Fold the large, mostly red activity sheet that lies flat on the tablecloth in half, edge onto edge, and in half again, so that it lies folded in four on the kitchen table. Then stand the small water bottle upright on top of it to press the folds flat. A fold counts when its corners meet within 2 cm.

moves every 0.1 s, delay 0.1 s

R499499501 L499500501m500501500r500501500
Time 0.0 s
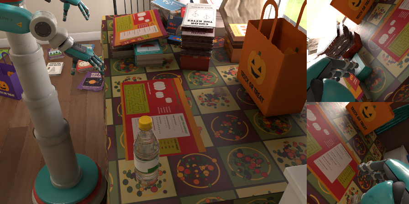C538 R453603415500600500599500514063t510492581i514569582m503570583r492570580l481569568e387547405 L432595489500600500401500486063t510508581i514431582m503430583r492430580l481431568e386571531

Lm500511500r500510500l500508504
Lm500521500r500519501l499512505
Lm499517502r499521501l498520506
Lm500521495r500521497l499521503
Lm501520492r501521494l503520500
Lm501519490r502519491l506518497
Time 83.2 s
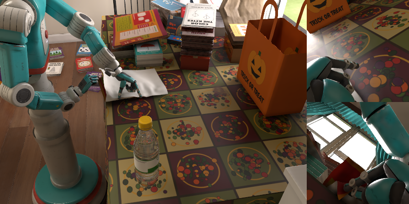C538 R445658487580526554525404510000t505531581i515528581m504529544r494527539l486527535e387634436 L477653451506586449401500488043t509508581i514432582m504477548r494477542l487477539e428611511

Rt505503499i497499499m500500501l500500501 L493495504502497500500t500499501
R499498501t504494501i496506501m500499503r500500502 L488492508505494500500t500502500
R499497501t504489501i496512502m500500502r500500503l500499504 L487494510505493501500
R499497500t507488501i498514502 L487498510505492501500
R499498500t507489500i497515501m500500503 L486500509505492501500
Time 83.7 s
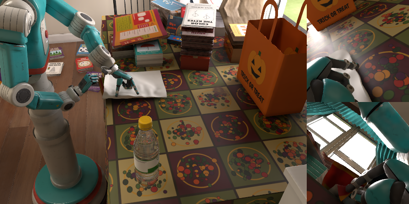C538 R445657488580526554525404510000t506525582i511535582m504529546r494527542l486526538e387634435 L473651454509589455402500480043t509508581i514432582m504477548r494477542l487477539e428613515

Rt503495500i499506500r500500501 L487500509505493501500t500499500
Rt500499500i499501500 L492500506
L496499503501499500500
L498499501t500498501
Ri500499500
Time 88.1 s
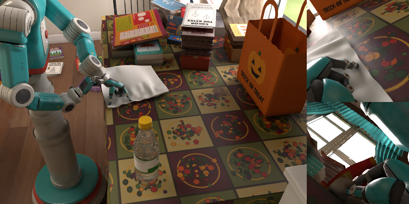C538 R446657486580526554525404510000t509529583i511535583m504529544r494528539l486527536e388634435 L468659451516587453405500469043t508508581i514432582m504477548r494477542l487477539e424617509

R497500506 L499501497497495499500
R498499504 L499501498498497499500
R498499503 L499501499499498499500
hold
hold
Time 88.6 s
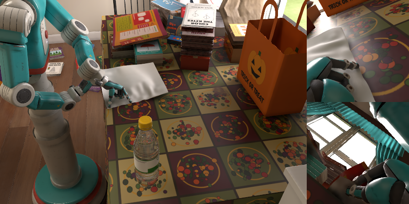C538 R446658488580526554525404510000t509529583i511535583m504529544r494528539l486527536e387634436 L468660449520585451407500463045t508509581i514432582m504477548r494477542l487477539e422617507

hold
hold
hold
hold
L499502501500499500500
L499503502501499500500
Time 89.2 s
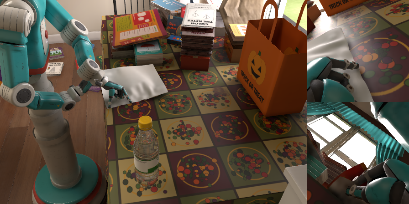C538 R446658488580526554525404510000t509529583i511535583m504529544r494528539l486527536e387634436 L468660449520585451407500462045t508510580i514432582m504477548r494477542l487477539e422617507

L499504502
L499504501501500500500
L498504500501499500500t499496501
L499502500t498495502
L499497500t497493502
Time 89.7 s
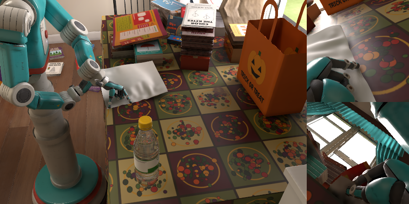C538 R446658488580526554525404510000t509529583i511535583m504529544r494528539l486527536e388634436 L468660450519586452407499462046t511510580i515432583m504477548r494477542l487477539e422617506

L499491500
L499486501t499498501
L501482503501501499500t500502500
L514485512503507500500t501504499
L527489520505511502500
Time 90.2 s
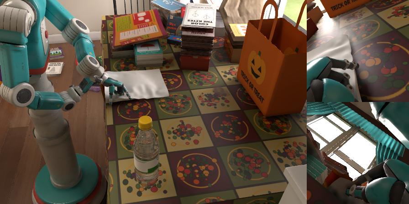C538 R446658488580526554525404510000t509529583i511535583m504529544r494528539l486527536e387634436 L469655450519586453407501464042t508506582i514432582m504477548r494477542l487477539e425615510

L521493516503508501500
L507497507501503500500
hold
L498499500
hold
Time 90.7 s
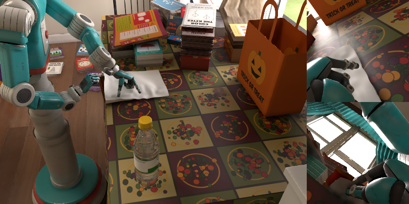C538 R446658488580526554525404510000t509529583i511535583m504529544r494528539l486527536e387634436 L476653455513588455404501472044t509509581i514432582m504477548r494477542l487477539e428613512

L499499502501499500500
R500498501t502505498i501496498r500500501l500500501 L498498510505496502500
R499496501t501494500i500504500m500500501l500499502 L498497519510493505500
Rt501487500i499510500r500498503 L499497523512492506500e506492503
R499498500t501486499i499511500l500499502 L499497523513492506500
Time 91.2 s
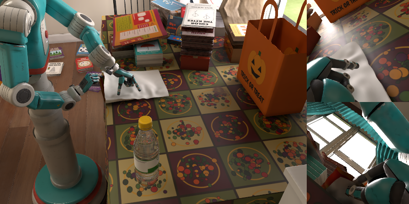C538 R446657488580526554525404510000t509527583i511537583m504529545r494528540l486526537e387634435 L476652461512593465406499466044t509509581i514432582m504477548r494477542l487477539e429611513

R496498498t500490499i499508500m500500501r500499502 L499497523513491505500
R492497496t500496500i500503500m500500501r500500501 L499497523513491505500
R488497494t500499500m500500501r500501502l500500501 L498497523512491506500
R485498490m500500501 L498498523512491506500t500499500
R484498483m500500501 L499507521511492505500
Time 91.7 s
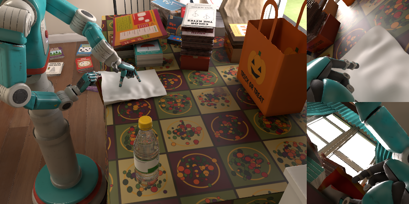C538 R442656485580526554525404510012t510515582i510546583m504529546r494527543l486525539e384632432 L476651473506599489413500451044t509509581i514432582m504477548r494477542l487477539e431609513

R486498475m500500501 L499516517510494504500
R491497464m500500502 L499521510t500499501e497500490
R495495455501500500500 L499520504502499500500t500498501
R499495452507503501500 L499512502t500499501
R502496455513505502500m500500501 L499504501t500501500
